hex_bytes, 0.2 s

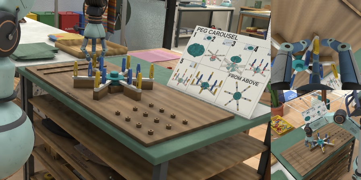R -152 356 1428, 0 100 1, 79 -1 61, 31, tips 0 -23 147, 20 12 147, -20 12 146. Base. Camera 1302, 3 32 95, 100 -8 0

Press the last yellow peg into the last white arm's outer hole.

8037FE82E7FF7F480CDA180082D8007E87ED8018197F3800800800800
